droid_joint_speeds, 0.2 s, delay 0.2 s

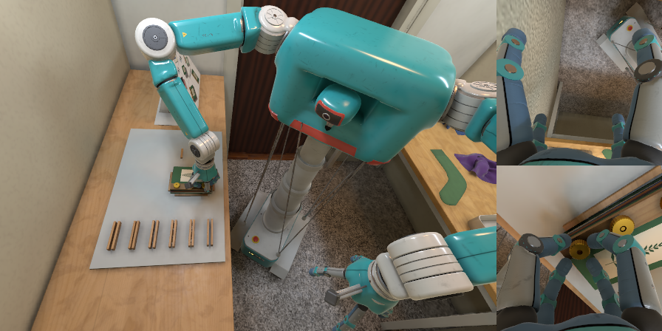R joints 72 60 -112 113 65 -48 -149, 347 -292 56, 1 0 -100, -69 -73 0, 28, tips 0 -21 123, 21 0 123, 0 21 123, -21 0 123. L joints 97 46 -94 83 -74 76 -37, 518 179 298, 0 0 -100, 0 -100 0, 126, tips 0 73 123, 73 0 123, 0 -73 123, -73 0 123. Torso joints 607. Base. Camera 714 -18 793, -57 -20 -79, -48 87 13

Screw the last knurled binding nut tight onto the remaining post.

[-0.01, -0.01, 0.00, -0.02, 0.00, 0.01, -0.04, 0.87, 0.000, 0.000, 0.000, 0.016, 0.000, 0.002, 0.000, -0.011, 0.000, 0.015, 0.000, 0.001, 0.00, 0.00, 0.00, 0.00, 0.00, 0.00, 0.00, 0.00, 0.000, 0.000, 0.000, 0.000, 0.000, 0.000, 0.000, 0.000, 0.000, 0.000, 0.000, 0.000, 0.000, 0.000, 0.000, 0.00]
